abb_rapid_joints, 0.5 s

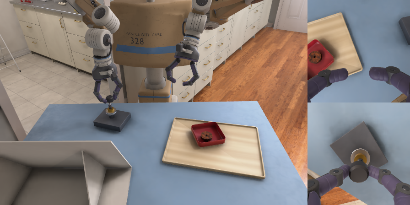R joints 125 -6 -132 65 -62 48 -150, 473 -108 118, 0 0 -100, 66 -75 0, 22, tips 0 -20 145, 0 19 146. L joints 131 33 -109 126 -60 -4 -111, 434 155 163, 50 -24 -83, -43 -91 0, 28, tips 0 22 130, 0 -22 130. Torso joints 468. Base. Camera 1201 187 609, -81 -14 -56, -13 99 -5
T_ROB_R: MoveAbsJ [124.9,-6.3,-131.6,64.6,-62.1,48.3,-150.3], vmax, fine, tool0;
T_ROB_R: g_MoveTo 22.1;
T_ROB_R: Set_thumb [0.0,-19.6,145.2];
T_ROB_R: Set_index [0.0,19.1,146.2];
T_ROB_L: MoveAbsJ [131.0,33.4,-109.2,126.4,-60.3,-3.7,-110.7], vmax, fine, tool0;
T_ROB_L: g_MoveTo 27.8;
T_ROB_L: Set_thumb [0.0,22.3,129.6];
T_ROB_L: Set_index [0.0,-22.1,130.3];
Set_torso [467.6];
Set_base [0.0,0.0,0.0];

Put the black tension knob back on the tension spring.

T_ROB_R: MoveAbsJ [124.9,-5.8,-131.8,64.8,-62.0,48.3,-150.6], vmax, fine, tool0;
T_ROB_R: g_MoveTo 7.2;
T_ROB_R: Set_thumb [0.0,-4.4,139.2];
T_ROB_R: Set_index [0.0,-3.8,136.6];
T_ROB_L: MoveAbsJ [130.8,32.9,-109.1,126.1,-60.3,-3.8,-110.4], vmax, fine, tool0;
T_ROB_L: g_MoveTo 28.1;
T_ROB_L: Set_index [0.0,-22.0,130.3];
Set_base [0.2,-0.1,0.0];
